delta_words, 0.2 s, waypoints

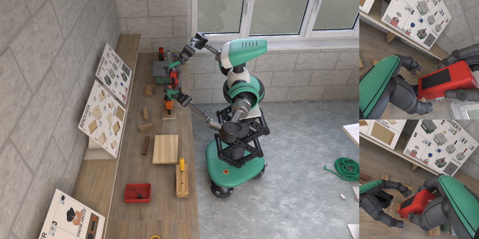R -66 1061 1535, 1 100 -3, -97 2 22, 35, tips 18 21 124, 21 72 126, 4 71 125, -12 67 121, -28 68 109. L -71 1122 1522, 13 12 99, 96 -25 -10, 74, tips 15 -2 124, 24 -91 125, 7 -91 125, -10 -40 66, -22 -40 60. Base. Camera 2256, -2 69 73, 100 3 0

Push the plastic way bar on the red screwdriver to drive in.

R up 1 close 15t502541484i499477493m500487495r501495498l500500500 L right 2 down 1 away 15 tipaway 0 open 1t500500500i500500500m500500500r500500500l500500500 B500500500
